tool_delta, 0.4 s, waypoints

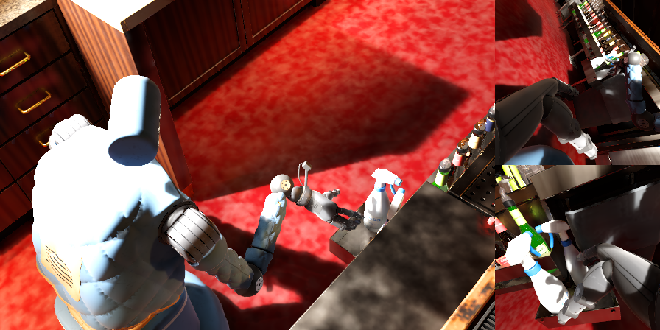R 150 1436 963, 72 59 37, 46 0 -89, 96, tips 17 -13 122, 29 106 123, 6 107 125, -18 107 121. L -397 1550 1025, 48 -2 -88, -84 -29 -46, 96, tips 17 13 122, 29 -106 123, 6 -107 125, -18 -107 121. Camera 1626, -9 78 62, 99 11 0

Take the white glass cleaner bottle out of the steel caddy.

R500507643488500508500t500500500i500500500m500500500r500500500 L500500500
